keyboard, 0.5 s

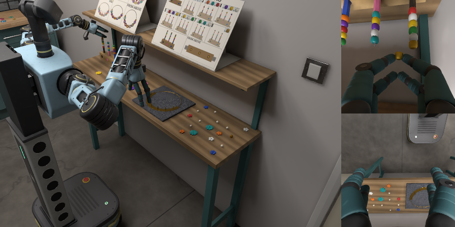R -139 635 1012, 0 100 0, -67 0 74, 112, tips 19 -66 131, 19 66 131, -19 66 131, -19 -66 131. L -441 712 1923, 70 54 47, -56 0 83, 9, tips 19 14 131, 19 -12 131, -19 -9 129, -19 7 129. Base. Camera 1706, 0 58 81, 100 -1 0

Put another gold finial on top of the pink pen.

L> d26 f7 s37 j1 x9
